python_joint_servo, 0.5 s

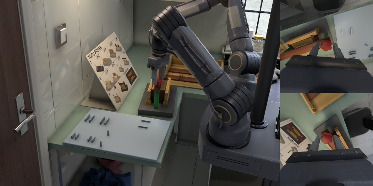R joints 36 28 36 95 -39 66 -59, 467 -324 977, 0 0 -100, -96 29 0, 46. L joints -22 50 30 87 -40 69 54, 414 -85 977, 0 1 -100, 23 97 1, 47. Torso joints 525. Base. Camera 2 1231 1598, 32 -84 -45, -93 -37 3
right.servo_j([0.636, 0.481, 0.627, 1.655, -0.688, 1.159, -1.034])
right.gripper.move(0.046)
left.servo_j([-0.389, 0.874, 0.522, 1.524, -0.693, 1.207, 0.942])
left.gripper.move(0.047)
torso.move(0.525)
base.move(0.000, 0.000, 0.000)

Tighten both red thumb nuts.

right.servo_j([0.767, 0.534, 0.823, 1.659, -0.792, 1.215, -1.981])
left.servo_j([-0.524, 0.829, 0.304, 1.522, -0.529, 1.136, 1.837])
